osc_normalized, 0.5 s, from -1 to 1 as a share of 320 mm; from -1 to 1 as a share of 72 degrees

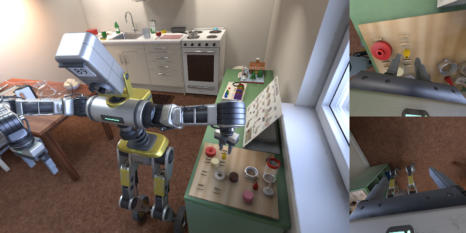R 373 -155 306, 0 0 -100, 0 -100 0, 110. L -103 468 75, 0 0 -100, 34 94 0, 38. Base. Camera 627 523 831, -74 -33 -59, -33 94 -10

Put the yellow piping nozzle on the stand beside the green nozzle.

[0.000, 0.000, 0.000, 0.000, 0.000, 0.000, -1.00, -0.001, -0.008, -0.134, -0.001, -0.001, 0.000, 0.31, 0.000, 0.000, 0.000]
